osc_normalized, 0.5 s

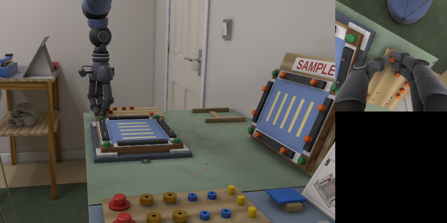R 522 142 42, 0 0 -100, -59 80 0, 4, tips 0 -15 177, 15 11 178, -15 11 178. Base. Camera 721 -1117 339, 3 97 -23, 100 -2 3

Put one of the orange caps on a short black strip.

[0.258, -0.299, 0.218, 0.000, 0.009, 0.196, 1.00, 0.000, 0.000, 0.000, 0.000, 0.000, 0.000, 0.000, 0.000, 0.000, 0.000, 0.000, 0.000]
